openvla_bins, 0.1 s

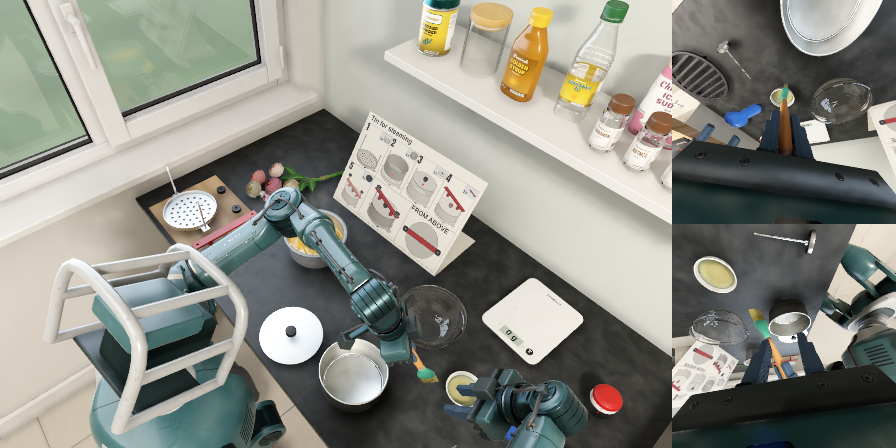R 222 321 865, -48 26 84, -62 58 -53, 36. L 144 249 925, 40 59 71, 0 -77 64, 13. Base. Camera 1091, 1 -67 -75

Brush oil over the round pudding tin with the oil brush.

112 129 136 132 128 133 84 124 124 125 134 134 152 0 128 128 128
